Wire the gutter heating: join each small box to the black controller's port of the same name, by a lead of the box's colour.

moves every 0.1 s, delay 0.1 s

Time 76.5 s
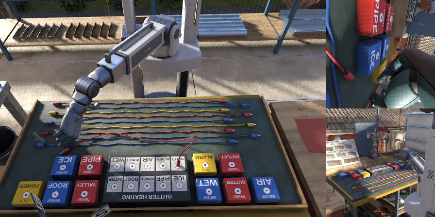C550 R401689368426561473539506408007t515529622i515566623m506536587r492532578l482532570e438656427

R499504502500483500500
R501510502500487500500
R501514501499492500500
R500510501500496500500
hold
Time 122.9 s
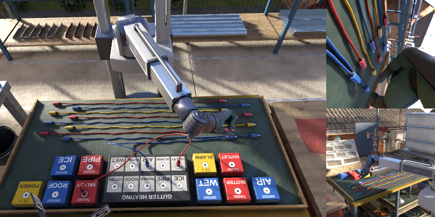C550 R569697383576560477527504596007t515529621i515566623m507536587r491532578l482533570e514664390

R499519500500505500500
R499514500
R499510500
R499507499
R499504499
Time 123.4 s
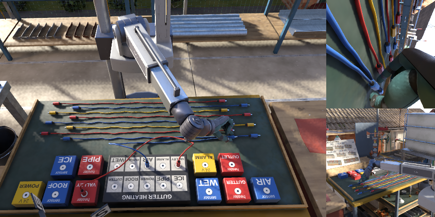C550 R569705383575560473532503595007t515529621i515566623m507536587r491532578l482533570e514670392

hold
hold
hold
Rt500503500
Rt500504501i500498500
hold
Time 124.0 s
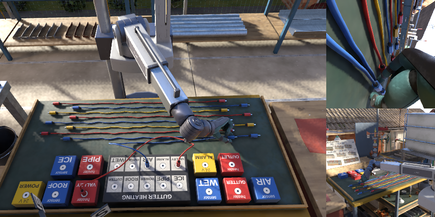C550 R569706383575560473532503595005t515531622i515566623m507536587r491532578l482533570e514670392

Rt500504500i500498500
Rt500505500i501496500
Rt500505500i501495500
Rt500499500
Rt501508497i501491498m500500499r500499499
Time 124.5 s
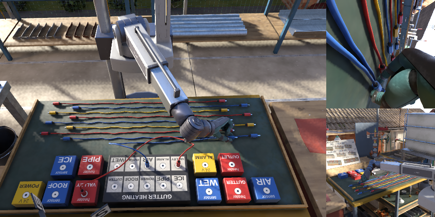C550 R569706383575560473532503595001t515534623i516564622m507536587r491532578l482533570e514670392

Rt503522490i504478493m500499496r500499496l501499497
Rt505534482i506466486m500498496l501499496
Rt505535480i506464483m500498496r500499496l502499496
Rt505533481i505464483m500498496r500499496l502500496
Rm500498496r500499496l502500496
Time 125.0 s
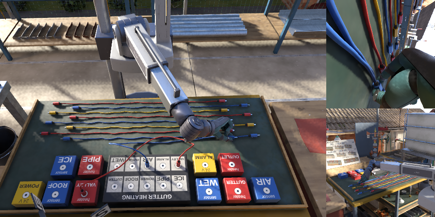C550 R569706383575560473532503595000t513538621i516561622m507534582r492530574l483531565e514670392

Rt507533481i507464483m500499496r500499496l501499496
Rm500499496r500499496l500499496
Rt507534481m500499496r500499496l500499496
Rm500499496r500499496
Rm500499496r500499496l500500498
Rt507535480i508463482m500499496r500500496l500501498
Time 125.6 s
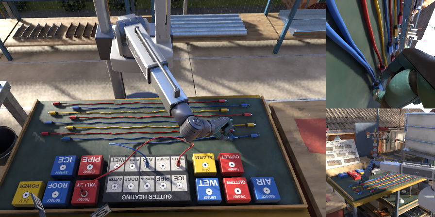C550 R569706383575560473532503595000t513538621i516561622m507532575r492528567l483530558e514670392

Rm500499496r500500496
hold
Rm500500497r500500497
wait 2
R499499500
R499498500
R499497499
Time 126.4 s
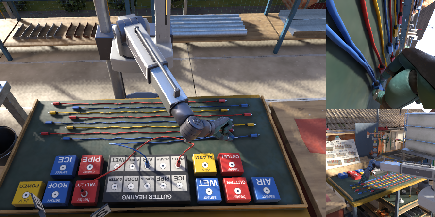C550 R569706383575560473532503595000t514538621i516560622m507532570r492528564l483531556e514670392

R499496499t505528486i505470488m500500499
R499493500t503520492i504479493r500500498l501500499
R498490500t502517493i503482494l501500500
R497487499
R497488499
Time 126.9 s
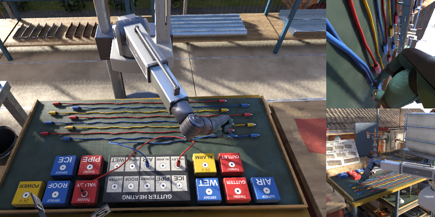C550 R568701383575561472532503595000t515537622i517561622m507532570r492528563l483531555e513666392

R498493499
hold
hold
R499500500
Rt500518493l500500502
R498498499
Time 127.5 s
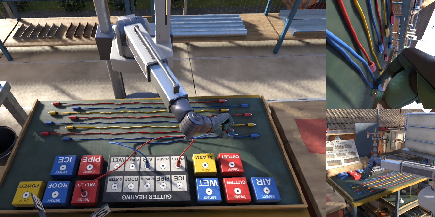C550 R568700383575560473532503595000t516537622i516561622m507532570r492528563l483531555e513665392

R494489496501503501500
R489480492501507503500
R489480487502512505500
R492485482503518506500
R493489478504522507500
